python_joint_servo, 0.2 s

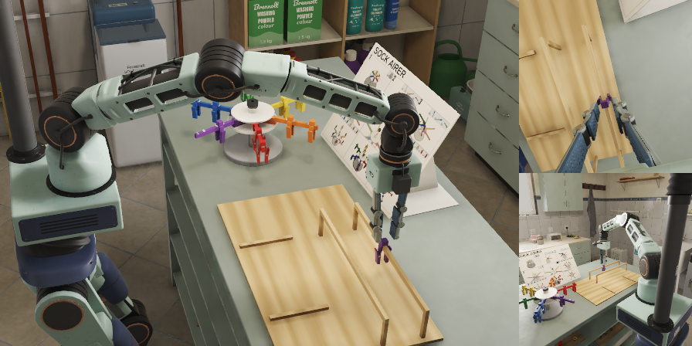R joints 34 59 21 53 -19 70 -106, 632 -275 970, 0 1 -100, 100 0 0, 28. Torso joints 408. Base. Camera 7 -1444 1980, 24 80 -55, 96 -28 0
arm.servo_j([0.592, 1.037, 0.368, 0.928, -0.328, 1.226, -1.857])
arm.gripper.move(0.028)
torso.move(0.408)
base.move(0.000, 0.000, 0.000)

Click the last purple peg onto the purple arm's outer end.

arm.servo_j([0.592, 1.050, 0.364, 0.942, -0.331, 1.200, -1.854])
